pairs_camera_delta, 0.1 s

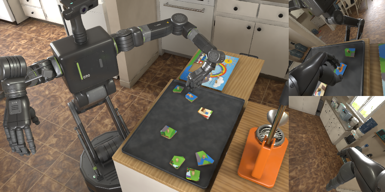R -346 125 851, 8 73 68, 14 67 -73, 96, tips 15 -12 123, 21 106 124, 4 106 125, -13 107 122, -28 104 102. L 285 -51 1534, 9 73 67, 98 -19 8, 27, tips 15 -26 125, 24 -68 126, 6 -68 126, -10 -40 66, -21 -39 60. Base. Camera 1102, -8 -73 -68

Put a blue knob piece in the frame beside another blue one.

R: position x=+0 y=+0 z=+0 rotation rx=+0.1 ry=+0.0 rz=+0.0 | L: position x=-17 y=+15 z=-6 rotation rx=+1.8 ry=+12.0 rz=+11.8 thumb thumb_x=+0 thumb_y=+0 thumb_z=+0 index index_x=+0 index_y=+0 index_z=+0 middle middle_x=+0 middle_y=+0 middle_z=+0 ring ring_x=+0 ring_y=+0 ring_z=-1 little little_x=+0 little_y=+0 little_z=+0 | base forward=+0 left=+0 turn_left=+0.0
